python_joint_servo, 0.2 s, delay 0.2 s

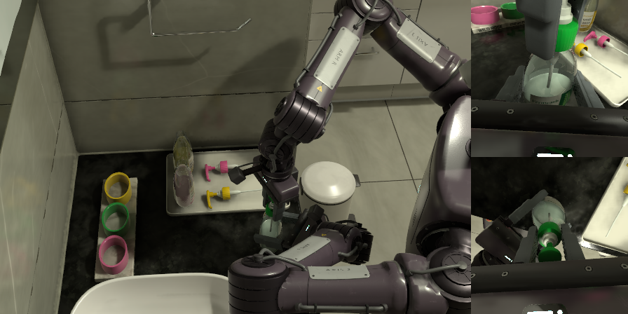R joints 122 10 -108 102 -71 28 136, 418 19 962, 1 0 -100, 73 -68 0, 31. L joints 92 23 -128 132 -20 -94 -39, 427 18 890, 93 -17 -34, -18 -98 -1, 62. Torso joints 658. Base. Camera 225 827 2014, 22 -64 -73, -94 -33 0
right.servo_j([2.128, 0.166, -1.887, 1.786, -1.234, 0.480, 2.366])
right.gripper.move(0.031)
left.servo_j([1.603, 0.397, -2.228, 2.310, -0.354, -1.637, -0.682])
left.gripper.move(0.062)
torso.move(0.658)
base.move(0.000, 0.000, 0.000)

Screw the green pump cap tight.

right.servo_j([2.114, 0.169, -1.874, 1.784, -1.252, 0.470, 2.457])
right.gripper.move(0.000)
left.servo_j([1.599, 0.400, -2.223, 2.310, -0.355, -1.638, -0.693])
left.gripper.move(0.052)
